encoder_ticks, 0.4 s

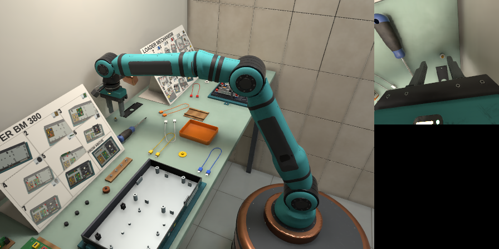R joints -37 25 73 0 82 101, 733 511 906, 0 0 -100, 89 45 0, 50. Base. Camera -303 898 1613, 64 -49 -59, -60 -80 0
1625,2331,2874,2048,2985,3192,50,0,0,2048

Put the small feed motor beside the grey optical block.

1626,2330,2876,2048,2981,3191,50,0,0,2048
